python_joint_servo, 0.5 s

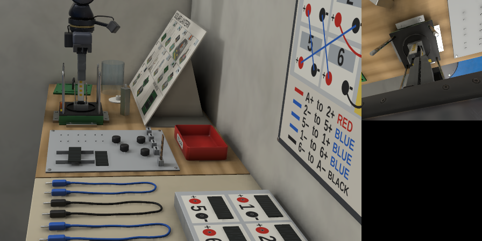R joints -2 31 103 0 46 1, 441 11 926, 0 0 -100, 2 -100 0, 2. Torso joints 520. Base. Camera 425 -1413 1283, 19 93 -31, 98 -18 7
arm.servo_j([-0.028, 0.532, 1.806, -0.002, 0.800, 0.011])
arm.gripper.move(0.002)
torso.move(0.520)
base.move(0.000, 0.000, 0.000)

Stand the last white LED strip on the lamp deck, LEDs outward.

arm.servo_j([-0.028, 0.548, 1.809, 0.000, 0.781, 0.013])
arm.gripper.move(0.000)
